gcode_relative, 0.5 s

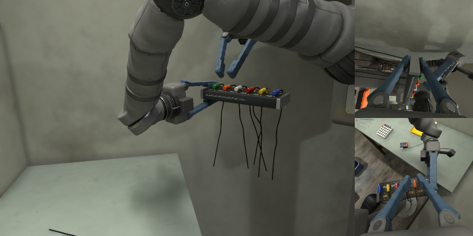R 326 271 310, -9 63 -77, 99 14 0, 18. L 385 259 247, -5 -100 5, 0 5 100, 24. Camera -161 899 417, 71 -65 -28, -69 -73 -5

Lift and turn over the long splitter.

T2 G91 G1 X0.0 Y0.0 Z0.0 A0.1 B0.3 C0.0 S0.1
